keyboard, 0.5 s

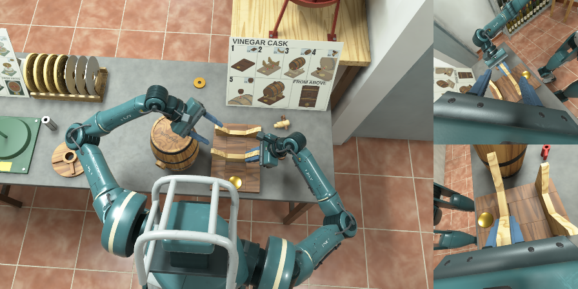R 119 1266 433, -65 76 3, 7 2 100, 18. L -15 1049 439, 75 62 -24, -61 50 -61, 60. Base. Camera 1377, 0 93 36, 100 0 0

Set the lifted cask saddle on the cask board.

R> f26 i1 x17
